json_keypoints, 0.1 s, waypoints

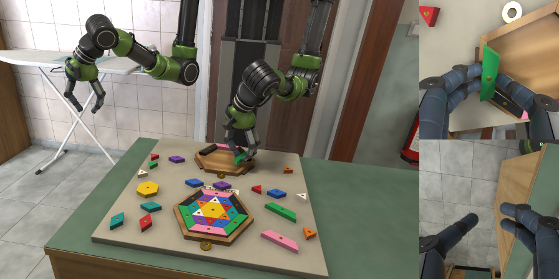R 395 -478 978, 0 0 -100, -23 97 0, 27, tips 0 -23 145, 12 22 147, -12 22 147. L 425 13 895, 9 15 -98, -49 -85 -18, 15, tips 0 16 145, 12 -16 147, -12 -16 147. Base. Camera 1164 6 1307, -89 -11 -45, -15 99 5
{"right": {"points": [395.0, -478.6, 1098.5, 400.2, -501.6, 978.5, 389.5, -455.4, 978.5], "thumb": [0.0, -22.6, 145.3], "index": [11.5, 21.9, 146.9], "middle": [-11.5, 21.8, 146.6]}, "left": {"points": [414.4, -5.4, 1012.7, 416.2, -1.9, 891.4, 433.6, 28.2, 897.7], "thumb": [0.0, 16.3, 145.1], "index": [11.5, -16.2, 146.6], "middle": [-11.5, -16.2, 146.7]}, "base": [0.0, 0.0, 0.000]}

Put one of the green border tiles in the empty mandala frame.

{"right": {"points": [394.6, -478.0, 1099.0, 400.0, -500.4, 979.0, 388.8, -454.9, 979.1], "thumb": [0.0, -21.8, 145.2], "index": [11.5, 21.4, 146.9], "middle": [-11.5, 22.5, 146.6]}, "left": {"points": [413.5, -4.3, 1006.1, 418.4, 5.0, 886.1, 429.0, 23.1, 889.8], "thumb": [0.0, 10.2, 143.2], "index": [11.5, -11.3, 145.4], "middle": [-11.5, -12.2, 145.1]}, "base": [-0.1, -0.3, 0.000]}
